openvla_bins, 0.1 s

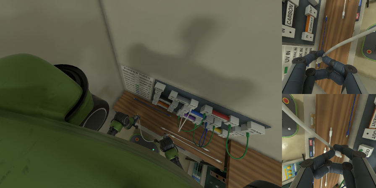R 212 382 823, 28 -4 96, 20 -97 -10, 0, tips 0 6 138, 12 19 147, -12 -19 99. L -33 221 818, 51 -2 86, -30 94 19, 0, tips 0 -7 137, 12 -20 147, -12 19 98. Base. Camera 1795, 0 -49 -87

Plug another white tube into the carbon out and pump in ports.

128 128 128 128 128 128 0 128 128 128 128 128 128 128 128 128 128 128 128 128 128 128 0 128 128 128 128 128 128 128 128 128 128 128 128
